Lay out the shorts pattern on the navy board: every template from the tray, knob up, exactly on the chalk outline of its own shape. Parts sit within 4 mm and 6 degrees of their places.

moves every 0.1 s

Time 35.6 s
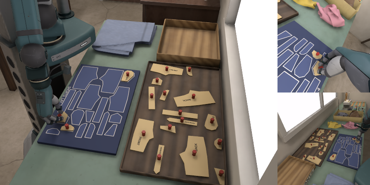C542 R429674414519590539482542411006t515536625i524557626m507558626e409545473

R501501500t500501500m500499500
R502502500t500499500i500501500m500501500
R503502500500499500500t500497500i500504500m500504500
Rt500495500i500506500m500506500
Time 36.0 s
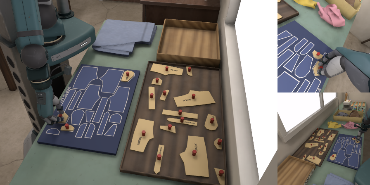C542 R430674414519590539483542411009t516534625i524558626m506559626e410545473

Rt500494500i500507500m500508500
Rt500496499m500504499
Rt500499499i499502500m500501499
hold
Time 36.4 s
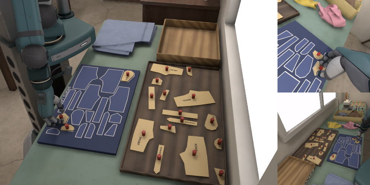C542 R430674414519590539483542411020t516529625i524564626m506565625e410545472

R501499500m500499500
R500496500
R500492500
R500486500
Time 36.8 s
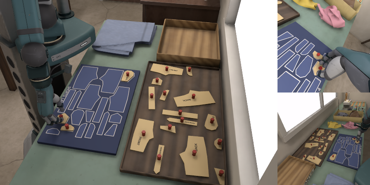C542 R430672414519590539483542411019t516529624i523564626m506564625e409545474

R502482500t500501500i500499500
R512487500499497500500t500505499i500497499m500498499
R525496499498493500500t499500500i500499500m499500500
R541501499497488499500t500504499i500497499m500498499
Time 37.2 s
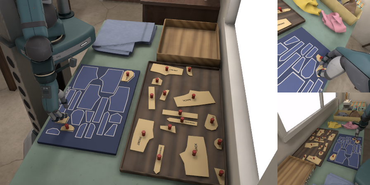C542 R437668413516591539490540409016t515532624i523562625m506563625e410544477

R553501499496485499500t500507498i500496499m500497499
R562500499496484498500t501509498i500495499m500496499
R566500500496485498500t500506498
R567501500496485497500t499494502i500504501m500502501
